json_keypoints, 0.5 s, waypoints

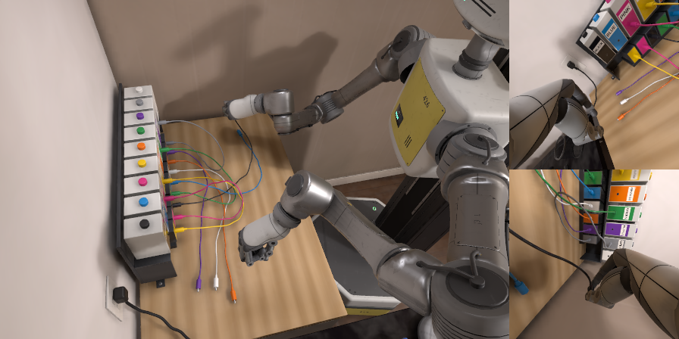R 650 -211 145, 41 -73 -55, 88 48 1, 1, tips 16 38 135, 17 63 136, 7 48 71, -11 45 62. L 538 370 196, -7 25 -97, -96 -27 0, 12, tips 15 -31 134, 16 -70 136, 6 -47 80, -11 -43 71. Base. Camera 568 691 966, -2 -61 -79, -100 -3 4
{"right": {"points": [600.5, -123.4, 210.6, 640.6, -215.8, 144.4, 658.6, -205.9, 144.7], "thumb": [16.5, 38.4, 135.1], "index": [16.9, 62.7, 136.4], "middle": [7.1, 47.7, 71.1], "ring": [-10.7, 44.9, 62.2]}, "left": {"points": [546.2, 340.2, 311.7, 522.8, 366.0, 195.8, 553.2, 374.4, 195.8], "thumb": [15.3, -30.8, 134.0], "index": [16.5, -69.7, 135.7], "middle": [6.4, -47.4, 79.9], "ring": [-10.7, -43.2, 71.3]}, "base": [0.0, 0.0, 0.000]}

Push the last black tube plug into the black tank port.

{"right": {"points": [566.9, -24.2, 239.5, 636.1, -96.7, 172.7, 649.4, -81.7, 173.3], "thumb": [19.5, 62.6, 126.0], "index": [21.9, 38.8, 126.5], "middle": [7.2, 48.7, 68.1], "ring": [-10.7, 45.9, 60.2]}, "left": {"points": [546.2, 340.1, 311.6, 522.9, 365.9, 195.7, 553.2, 374.3, 195.7], "thumb": [15.5, -30.5, 134.3], "index": [16.3, -69.5, 135.6], "middle": [6.2, -47.4, 80.0], "ring": [-10.7, -43.3, 71.2]}, "base": [0.1, 0.0, 0.000]}
